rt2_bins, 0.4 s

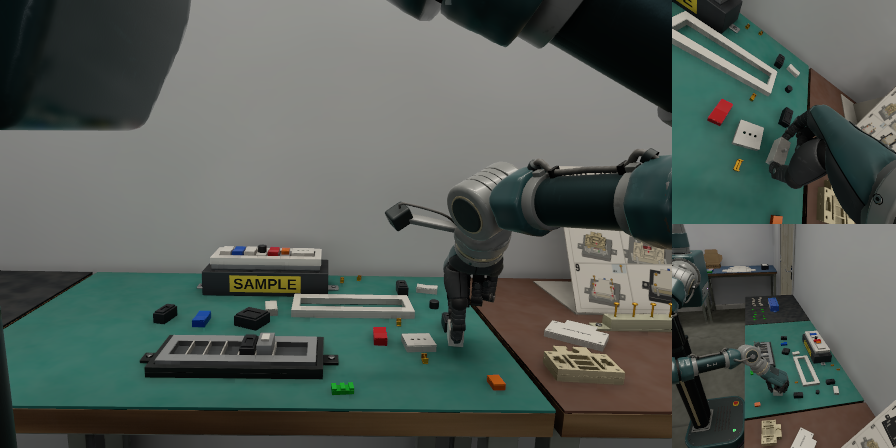R 400 -358 41, 0 1 -100, 98 -18 0, 20, tips 15 22 124, 15 71 125, 7 43 64, -10 41 57, -22 41 52. Base. Camera -224 -176 309, 98 -1 -19, -1 -100 2

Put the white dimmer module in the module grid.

0 121 195 139 128 129 137 241 128 128 128 128 128 128 128 129 127 127 129 127 128 128 128 128 128 128
